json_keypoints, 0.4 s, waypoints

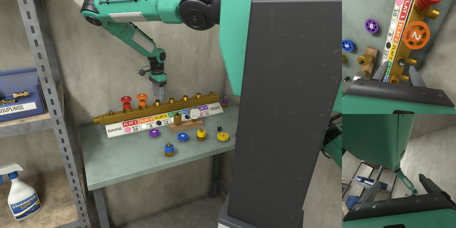R 158 25 331, -13 79 60, 90 -16 41, 110. L 382 611 143, 0 0 -100, 51 86 0, 60. Base. Camera -581 -16 609, 77 45 -45, 49 -87 -2
{"right": {"points": [173.5, -69.7, 259.7, 99.8, 35.8, 304.8, 216.6, 14.6, 357.9]}, "left": {"points": [382.4, 611.2, 263.0, 402.4, 645.6, 143.0, 361.7, 577.0, 143.0]}, "base": [0.0, 0.0, 0.000]}

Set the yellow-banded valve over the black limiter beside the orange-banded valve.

{"right": {"points": [173.2, -70.3, 259.8, 99.5, 35.4, 304.8, 216.2, 14.2, 358.0]}, "left": {"points": [356.5, 516.0, 271.7, 360.0, 555.9, 151.8, 352.3, 476.5, 151.7]}, "base": [0.1, -0.1, 0.000]}
